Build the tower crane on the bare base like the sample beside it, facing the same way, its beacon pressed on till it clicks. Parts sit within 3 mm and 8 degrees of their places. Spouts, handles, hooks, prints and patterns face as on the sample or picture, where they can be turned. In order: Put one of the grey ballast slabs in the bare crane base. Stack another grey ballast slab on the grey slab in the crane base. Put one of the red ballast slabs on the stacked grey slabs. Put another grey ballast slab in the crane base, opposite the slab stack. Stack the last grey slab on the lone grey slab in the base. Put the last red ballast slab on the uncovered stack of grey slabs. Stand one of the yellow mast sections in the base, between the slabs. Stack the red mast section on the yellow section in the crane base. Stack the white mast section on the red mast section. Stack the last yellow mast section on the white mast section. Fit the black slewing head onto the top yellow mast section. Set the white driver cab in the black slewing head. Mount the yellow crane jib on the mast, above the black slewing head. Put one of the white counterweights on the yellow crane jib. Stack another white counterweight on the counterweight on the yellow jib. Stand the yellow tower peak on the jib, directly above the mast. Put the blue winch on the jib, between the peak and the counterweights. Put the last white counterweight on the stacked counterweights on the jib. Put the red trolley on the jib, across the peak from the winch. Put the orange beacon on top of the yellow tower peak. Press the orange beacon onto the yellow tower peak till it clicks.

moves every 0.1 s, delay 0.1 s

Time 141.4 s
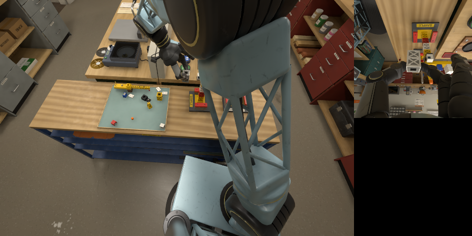C561 R516634389552585497507499600028t500474675i530601674m500525677r470600675e517517296

R564472504500499499500
R567482504
R569492506
R569502509e515498503
R569507511
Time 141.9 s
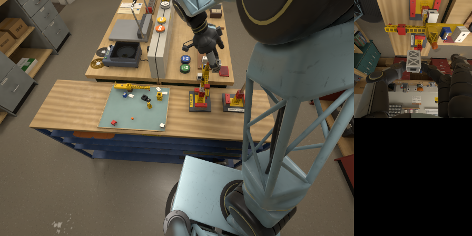C561 R552624392552585497506500600028t500474675i530601674m500525677r470600675e531512292

R568510512
R568510514
R565511514
R558511513
R543509511
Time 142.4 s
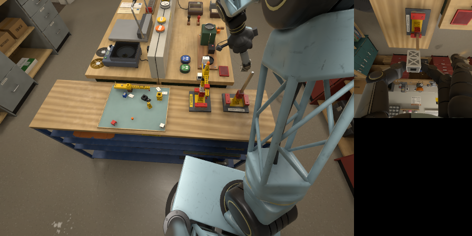C561 R589630398552585497506500600028t500474675i530601674m500525677r470600675e539514302

R527507507
R511504503
R503501501
hold
hold
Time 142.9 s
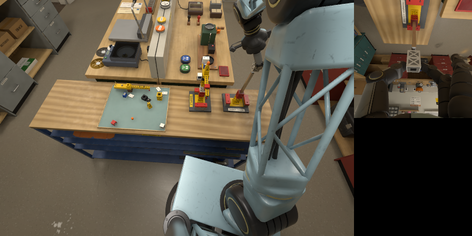C561 R600633401553585497506500600028t500474675i530601674m500525677r470600675e541516305

hold
hold
R499500500
hold
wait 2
R499502500
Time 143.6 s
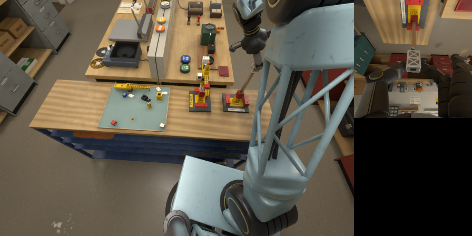C561 R599633401553585497506499600028t500474675i530601674m500525677r470600675e540516305

R499505500500500501500
R499508500
R500509499501499501500
R500508499
R500505499
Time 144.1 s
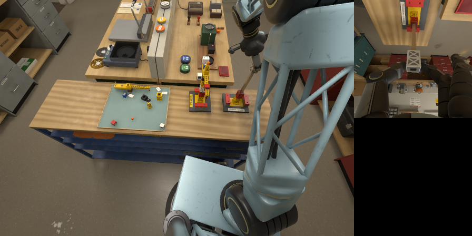C561 R599636401552586498505499600028t500474675i530601674m500525677r470600675e540516306

R500506501
R500508501
R500513500
R500520499
R500531500
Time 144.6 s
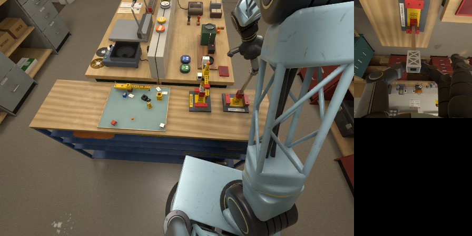C561 R599641401552586498505499600028t500474675i530601674m500525677r470600675e540518308

R500540500
R499544500
R499544500
R499544500
R499542500
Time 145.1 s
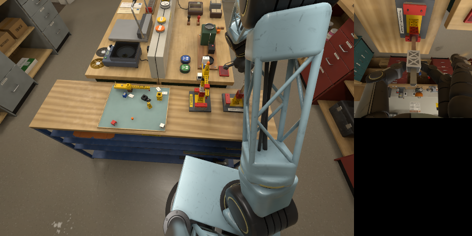C561 R599664401552585498505499600028t500474675i530601674m500525677r470600675e535528322

R498534500
R498525500
R499515500
R499507500500500501500
hold
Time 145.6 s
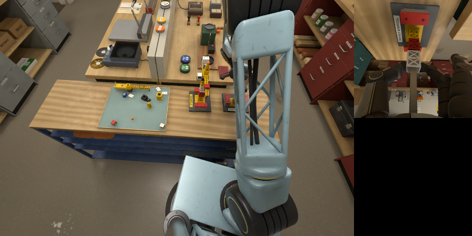C561 R599679401552586498505499600028t500474675i530601674m500525677r470600675e534534329

R498500500
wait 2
Rt500510497m500483495
Rt500503499m500494498
Rt500499500m500501500
hold
Rt500499500
Rt500499500m500501500
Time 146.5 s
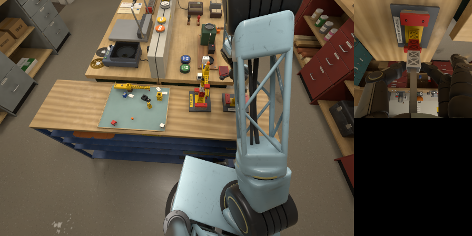C561 R599679401551586498505499600032t500472676i530601674m500528678r470600675e534534329

Rt500497500m500502500
Rt500492500i500508495m500507500r500508495
Rt500492500i500513491r500514491
Rt500494500i500514491m500504500r500518487
Ri500514490r500514490
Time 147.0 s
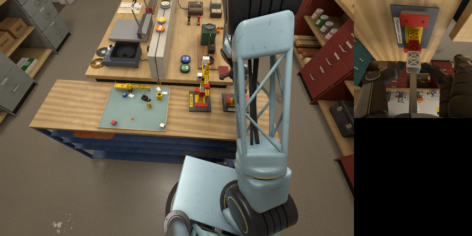C561 R599679401551586498505499600045t500465676i530609669m500533678r470609669e534534329

Ri500512491r500512491
R500499500r500508494
R497494500i500505496
R492486500r500502498
R485477495
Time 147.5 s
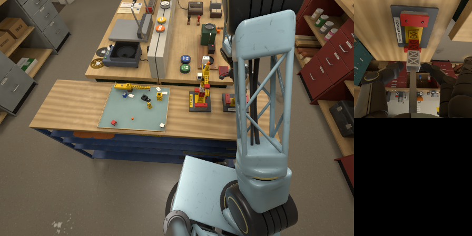C561 R597676401551586498505499600047t500464676i530624658m500534678r470624658e533532327

R479472488i500501498
R472468477r500502498
R467466467t500501500i500502498m500499500r500502498
R464467460t500502500m500497500
R463469457t500507499i500502498m500490498r500499500
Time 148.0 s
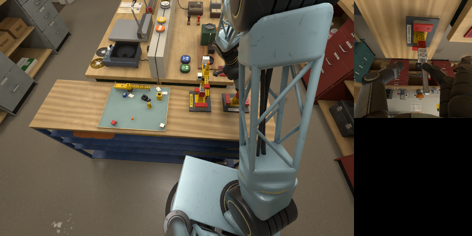C561 R581659387551586499505498600046t500464676i530620661m500533678r470622660e531518306

R461472458499501499500t500501500i500504496m500499500r500503497
R459474459i500505496r500505496
R455477460i500505496r500505496
R452479463i500505496r500505496
R449483471
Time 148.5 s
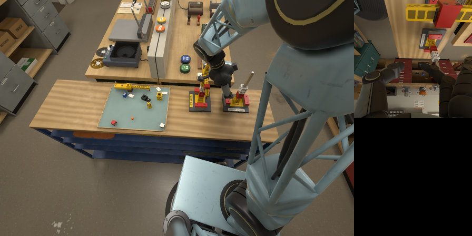C561 R560646367552586499505498600042t500466676i530624658m500531678r470624658e533509285

R445488480498502500500
R442495493e479504500
R440503504
R440511515
R443517524
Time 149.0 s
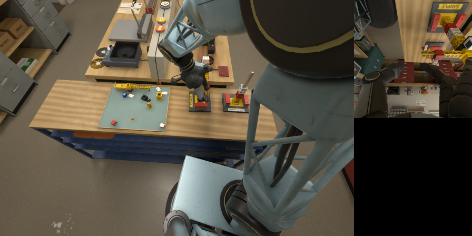C561 R529643362552585497506499600043t500466676i530625657m500532678r470625657e527508279

R448523531
R451527534500501500500
R455531535
R458534536
R460536536
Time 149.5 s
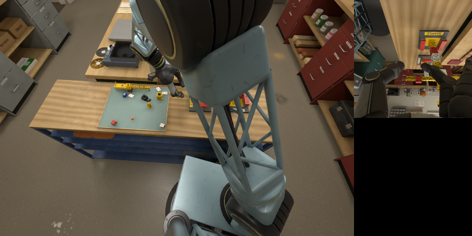C561 R500658380553585496508500600043t500466676i530625657m500532678r470625657e501527301

R461538536
R463541535
R465543535
R467545534501500501500
R468545533
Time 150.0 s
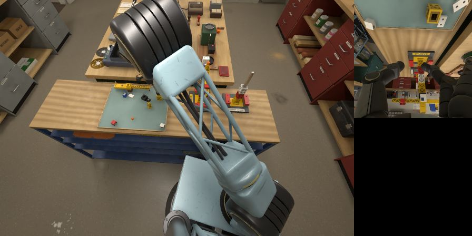C561 R479681399553585495508501600043t500466676i530625657m500532678r470625657e484552319

R470544530
R475539526501500500500
R484529518
R491519511
R497508505
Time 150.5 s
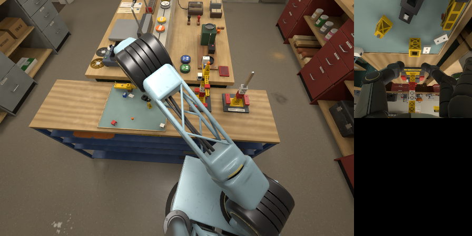C561 R468698410553584495509500600043t500466676i530625657m500532678r470625657e477575329

hold
R500500501
hold
R501501500500500501500
R501505499499499501500
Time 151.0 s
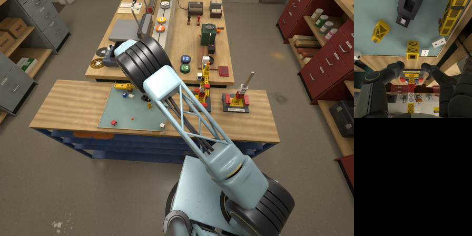C561 R468699411552585495509500600043t500466676i530625657m500532678r470625657e477575330

R501511499499499502500
R501517500
R501519500
R501516500
R500510500t500501500m500499500
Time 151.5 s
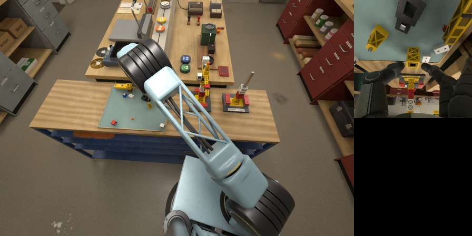C561 R468708411551586495508501600043t500466676i530625657m500532678r470625657e477579332

R500504500t500504500m500495500
R500502500
Rt500504500
Rt500504500m500495500
Rt500504500
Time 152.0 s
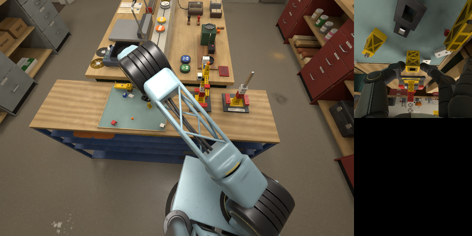C561 R467709411551586495508501600033t500470676i530625657m500526678r470625657e476580332

Rt500504500m500496500
Rt500502500i500499501m500496499r500499501
R501499499t500507498i500495504m500488496r500495504
R501495499t500512496i500493506m500480492r500493506
R502488499t500514495i500493506m500479492r500493506
R508479497t500515495i500492506m500479492r500492506
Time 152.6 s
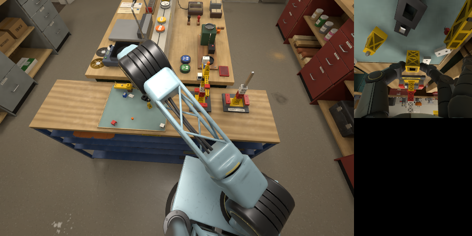C561 R468708411551586495508501600029t500472676i530620661m500524677r470620661e476579332

R515471495i500492506r500492506
R524461492i500492506r500492506
R530452489i500492505r500492505
R533448487i500492505r500492505
R535447487i500493504r500492505
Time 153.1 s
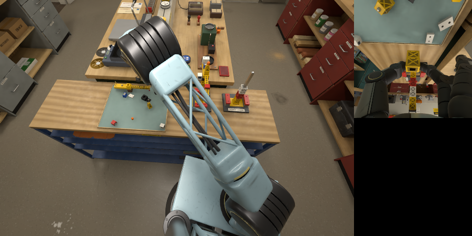C561 R481685406551586496507500600028t500472675i530607670m500524677r470607670e485556324

R536447488i500492504r500492505
R536448488
R536448487i500494503r500497502
R536448487i500494503r500499500
R538449487
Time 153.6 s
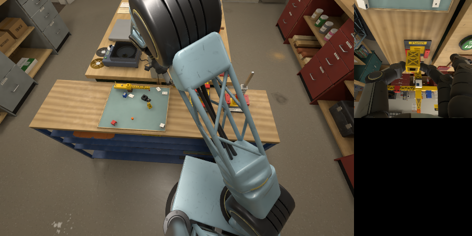C561 R499659400550586496507500600028t500472675i530599675m500524677r470600675e498537314

R539451487500500498500e525470473
R541452487r500498501e526472473
R542454487e529474474
R548458490499500499500r500497501e530476476
R553465492
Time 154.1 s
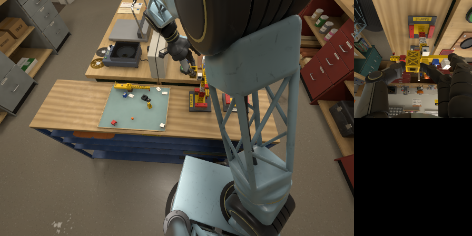C561 R524631392551586497507500600028t500472675i530595676m500524677r470597676e517517296

R556476495
R560485499500500499500r500498501
R562494504
R563501507
R562506510
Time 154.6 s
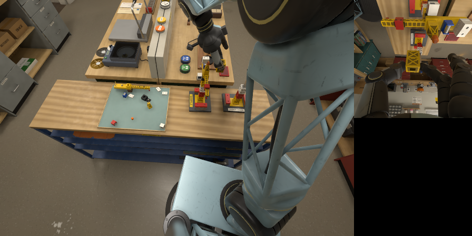C561 R553624392552585497506500600028t500472675i530595676m500524677r470595676e529512292

R562508511
R562510512
R560511512
R555512512
R548511511
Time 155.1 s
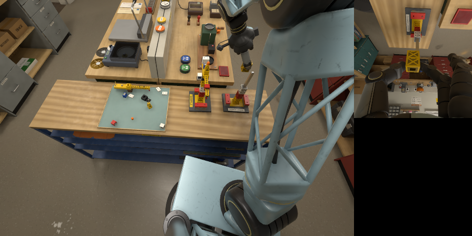C561 R590630399552585496507501600028t500472675i530595676m500524677r470594677e538514301

R534509508
R519507505
R507503503
R501501501
R500500500
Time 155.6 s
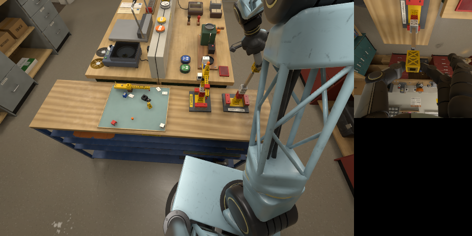C561 R600634401552585496507500600028t500472675i530595676m500524677r470594677e540516306

hold
R499500500
R497505500500499500500
R496509500499499500500
R497509500
R499507500
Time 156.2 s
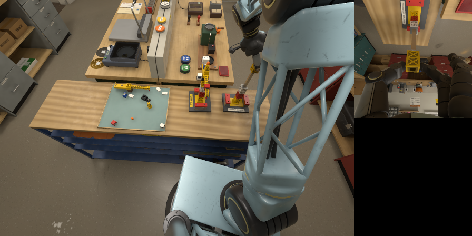C561 R599636401552585496506501600028t500472675i530595676m500524677r470594677e540517307

R500506500
R500507500
R500512500
R500519499
R500528500e492510514
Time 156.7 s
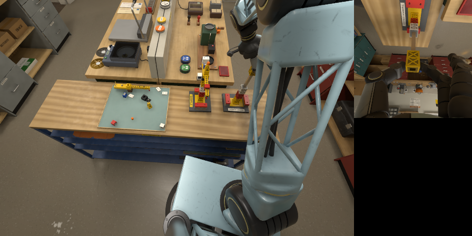C561 R599640402552585496506501600028t500472675i530595676m500524677r470594677e539518309

R500535500
R499539500
R499538500
R499530500
R499522500
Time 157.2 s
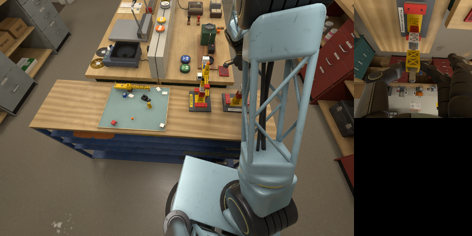C561 R599661401552585496506501600028t500472675i530595676m500524677r470594677e534527321

R499513500
R499506500
hold
hold
R499500500
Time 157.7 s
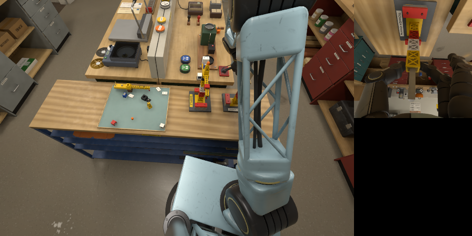C561 R599666402552585496506501600030t500472676i530595676m500525678r470594677e534529323

hold
Rt500511497m500484495
Rt500504499m500494499
Rt500499500m500501500
hold
Rt500499500
Rt500499500m500500499
Rt500497500m500502500
Rt500493500i500510495m500508500r500510495
Rt500493500i500517491m500508500r500517491
Rt500496500i500517490m500506500r500523486
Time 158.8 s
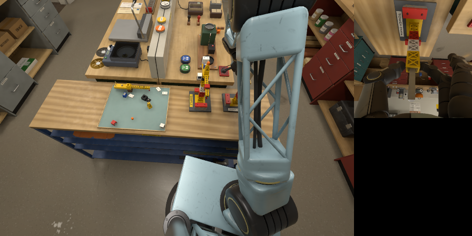C561 R598666402552585496506501600037t500468676i530596676m500528678r470596676e534529323

Ri500516489r500519487
Ri500513491r500513490
R500499500i500511491r500508493
R497494500i500508494r500505496
R492487500r500503497
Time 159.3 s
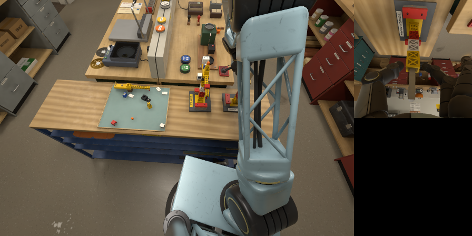C561 R598666401552585496506501600047t500464676i530621660m500534678r470622659e534528322

R483475500501501502500
R474466500501503505500
R466460500502506511500
R461457502504510517500t500501500m500499500
R459457502505512521500t500502500m500498500
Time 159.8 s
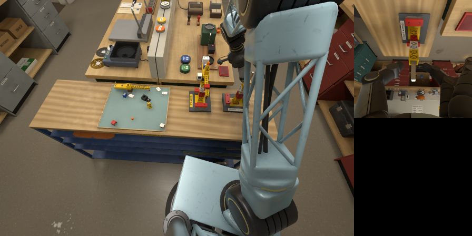C561 R585649402542591496512499599047t500464676i530625657m500534678r470619662e539519309

R456459501506513523500t500506499i500497503m500491499r500503497
R454462501508513523500t500501500i500500499m500500501r500505495
R451465502509513523500t500506499i500499501m500492499r500504496
R448471501510513522500t500498501i500502498m500503501
R446478502511513521500
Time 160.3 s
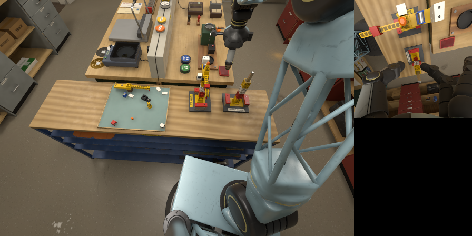C561 R561630403507600504534494594039t500467675i530623658m500530678r470618662e546511296

R444488503510511518500
R442500503508508514500i500502498r500505496
R442513505505505508500
R444523504
R447532504r500504496
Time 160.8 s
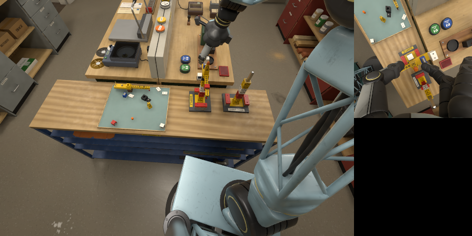C561 R530626405482596520551492585043t500466676i530622659m500531678r470620661e546508287

R451537504r500503497e476511521
R453540504
R454542503r500505496
R457543503
R457544502r500503497
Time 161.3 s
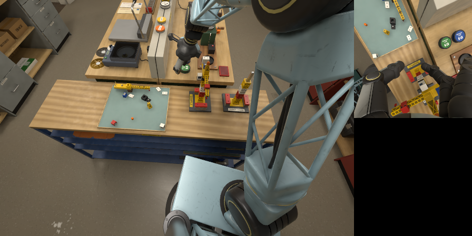C561 R503646407482596520552492585043t500466676i530623659m500532678r470622660e533514299

R456544502
R456543502
R456543502
R457543501
R456543501
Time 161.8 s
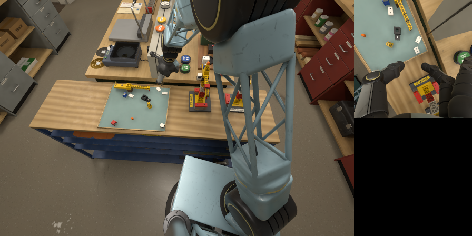C561 R476673408482596520552492585043t500466676i530623659m500532678r470625657e515529314

R456542501
R456542501
R456542501
R460539501
R466534501
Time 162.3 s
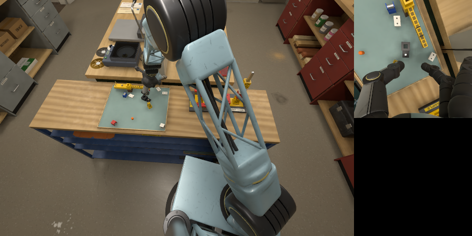C561 R452696408482596520552492585043t500466676i530623659m500532678r470625657e496546323

R476524501
R486514500
R495506500
hold
hold
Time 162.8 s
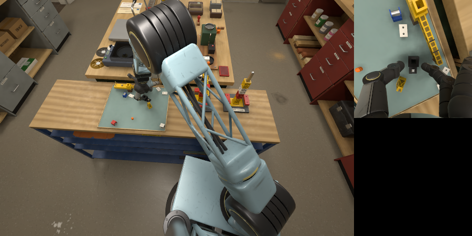C561 R443706409482596520552492585043t500466676i530623659m500532678r470625657e491553325

hold
hold
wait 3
R503505502
R504511503500500499500
R502515502
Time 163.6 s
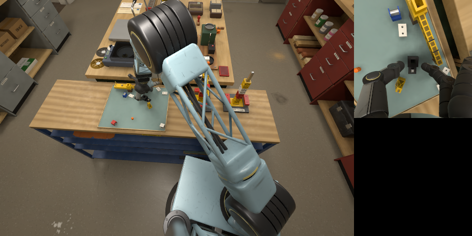C561 R444707409482596520552492585043t500466676i530623659m500532678r470625657e491553326

R500516500
R501513500
R501509500t500503500i500502498m500498500
R500504500t500506500m500495500
hold
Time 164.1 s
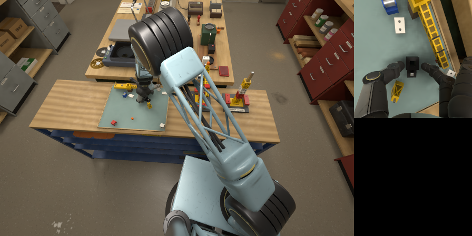C561 R444714410482596520552492585039t500468676i530622659m500530678r470625657e489558329

Rt500506500m500495500
Rt500506500m500495500
Rt500501500m500495500
Rt500505498i500502498m500492497r500498502
Rt500510496i500498502m500484494r500493506
R500499499t500516494i500494505m500478491
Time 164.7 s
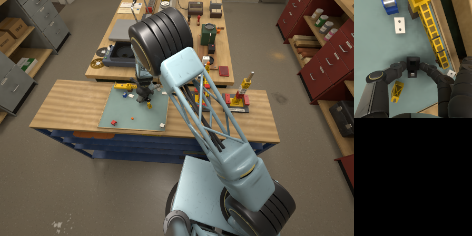C561 R444714410482596520552492585030t500472676i530622660m500525678r470624657e489558329

R500493499i500492507r500492506
R502483499i500491506m500478492r500492506
R508469498500503500500i500493505r500492506
R515458495500507500500i500493504r500492505
R525452492500514500500i500492505r500492505
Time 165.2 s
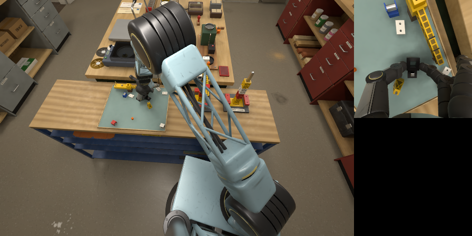C561 R445707409483596521553492584028t500473676i530611668m500525678r470613666e491553325

R533451489500520500500r500492505
R538452487500523500500i500493504r500492505
R541453485499525500500r500492505
R543456485499525499500e498474456
R544458485499525499500i500497501r500495502
